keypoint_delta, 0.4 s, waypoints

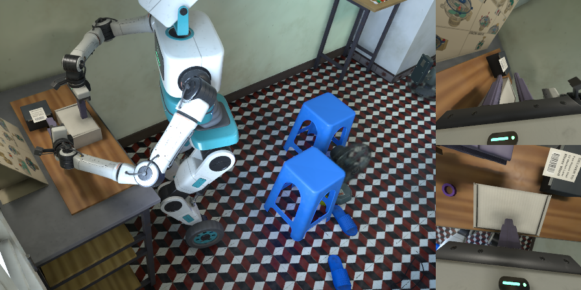R -472 1124 1191, -1 100 0, -58 0 82, 0. L -569 1089 1085, -53 22 82, 3 -96 27, 34. Base. Camera 1923, 6 73 69, 100 -8 0

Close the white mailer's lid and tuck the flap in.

R499510500505500497500500504 L457533527492497496508498506 B500500500
